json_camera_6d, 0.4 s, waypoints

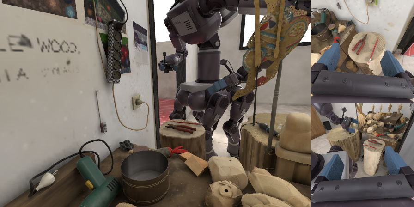R 107 -265 1197, 24 31 -92, -97 2 -25, 94. L 289 -74 790, -91 41 1, 6 12 99, 94. Camera 342, -6 -96 -26
{"right": {"position": [0.107, -0.265, 1.197], "rotation": [0.059, -0.950, -0.307, -0.968, 0.020, -0.249], "gripper": 0.094}, "left": {"position": [0.289, -0.074, 0.790], "rotation": [-0.403, -0.905, 0.134, 0.065, 0.118, 0.991], "gripper": 0.094}}

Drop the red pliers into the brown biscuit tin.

{"right": {"position": [0.107, -0.265, 1.197], "rotation": [0.059, -0.950, -0.307, -0.968, 0.020, -0.249], "gripper": 0.094}, "left": {"position": [0.183, 0.028, 0.720], "rotation": [-0.633, -0.683, 0.365, 0.309, 0.210, 0.928], "gripper": 0.094}}
